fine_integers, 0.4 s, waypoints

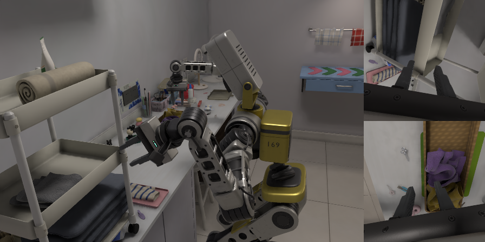R 500 -342 923, 0 0 -100, 98 19 0, 40. L 253 590 1110, 86 -2 -51, 51 -1 86, 40. Base. Camera -159 1219 1492, 35 -86 -37, -93 -36 -6
49963,-34164,92316,19968,24251,6,3978,25278,58986,111003,16018,15697,9021,4003,0,0,0

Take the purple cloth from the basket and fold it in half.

50706,-33027,90658,14033,28111,-2,3978,25149,44141,106651,18228,13655,7725,4303,-4,1,-2
